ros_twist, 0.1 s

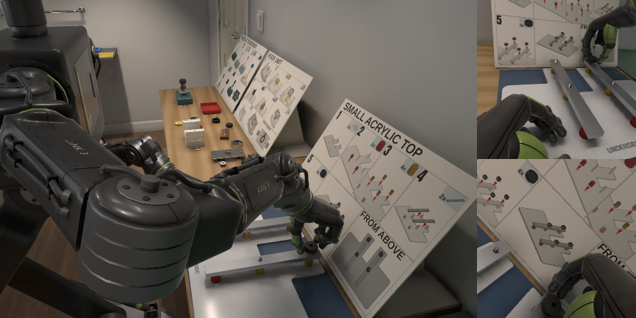R 498 -252 63, 0 -1 -100, 97 24 0, 31, tips 15 24 124, 24 70 125, 6 70 125, -10 40 66, -21 39 58. L 288 -81 28, 1 -71 -70, -100 0 -1, 20, tips 15 -29 124, 24 -64 125, 6 -64 125, -10 -40 66, -21 -39 60. Base. Camera 231 -746 544, 21 86 -47, 97 -23 0

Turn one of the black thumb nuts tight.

right_twist: {linear: {x: 0.000, y: 0.000, z: 0.000}, angular: {x: 0.00, y: -0.04, z: 1.19}}
right_gripper: {position: 0.031}
right_thumb: {thumb_x: 0.000, thumb_y: 0.000, thumb_z: 0.000}
right_index: {index_x: 0.000, index_y: 0.000, index_z: 0.000}
right_middle: {middle_x: 0.000, middle_y: 0.000, middle_z: 0.000}
right_ring: {ring_x: 0.000, ring_y: 0.000, ring_z: 0.000}
right_little: {little_x: 0.000, little_y: 0.000, little_z: 0.000}
left_twist: {linear: {x: 0.000, y: 0.000, z: 0.000}, angular: {x: 0.00, y: 0.00, z: 0.00}}
left_gripper: {position: 0.022}
left_thumb: {thumb_x: 0.000, thumb_y: 0.000, thumb_z: 0.000}
left_index: {index_x: 0.000, index_y: 0.000, index_z: 0.000}
left_middle: {middle_x: 0.000, middle_y: 0.000, middle_z: 0.000}
left_ring: {ring_x: 0.000, ring_y: 0.000, ring_z: 0.000}
left_little: {little_x: 0.000, little_y: 0.000, little_z: 0.000}
cmd_vel: {linear: {x: 0.000, y: 0.000}, angular: {z: 0.00}}
